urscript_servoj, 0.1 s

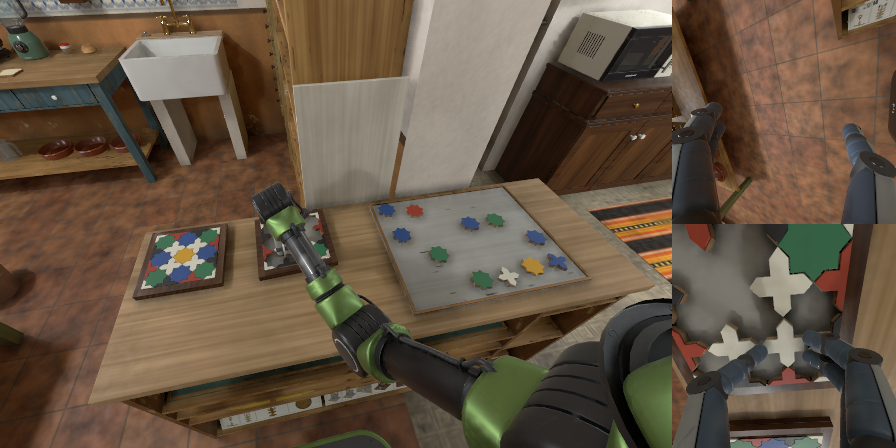R joints -26 35 82 -15 -80 -159, 660 27 842, -2 -1 -100, -100 -4 2, 37, tips 0 -27 144, 12 28 146, -12 27 146. L joints 73 -20 119 0 -112 -1, 166 492 650, 13 42 -90, -27 -85 -44, 126, tips 0 75 145, 12 -74 147, -12 -74 146. Torso joints 494. Base. Head -12 47. Camera 111 -15 1499, 66 -14 -73, -21 -98 0
servoj([-0.4471, 0.6035, 1.4305, -0.2577, -1.4005, -2.7787]) # right
rq_move(180) # right
set_thumb([0.000, -0.027, 0.144]) # right
set_index([0.012, 0.028, 0.146]) # right
set_middle([-0.012, 0.027, 0.146]) # right
servoj([1.2704, -0.3576, 2.0691, -0.0007, -1.9516, -0.0095]) # left
rq_move(0) # left
set_thumb([0.000, 0.075, 0.145]) # left
set_index([0.012, -0.074, 0.147]) # left
set_middle([-0.012, -0.074, 0.146]) # left
set_torso([0.494])
set_base([0.000, 0.000, 0.0000])
set_head([-0.2096, 0.8216])

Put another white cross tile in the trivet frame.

servoj([-0.4472, 0.6025, 1.4299, -0.2579, -1.3992, -2.7780]) # right
rq_move(210) # right
set_thumb([0.000, -0.016, 0.141]) # right
set_index([0.012, 0.020, 0.144]) # right
set_middle([-0.012, 0.019, 0.144]) # right
set_index([0.012, -0.074, 0.146]) # left
set_base([0.000, 0.000, 0.0003])
